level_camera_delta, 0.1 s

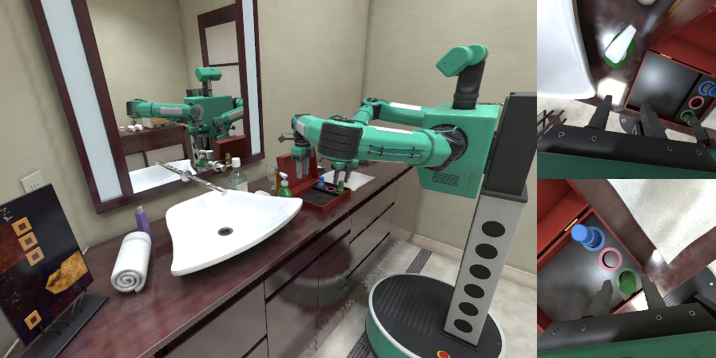R 326 491 1181, -7 97 24, 96 0 28, 46. L 128 395 1046, 1 100 -1, 56 0 83, 46. Base. Camera 569, -1 37 93, 100 4 0

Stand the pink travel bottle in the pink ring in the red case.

R501470503500499500500 L500500500 B500500500
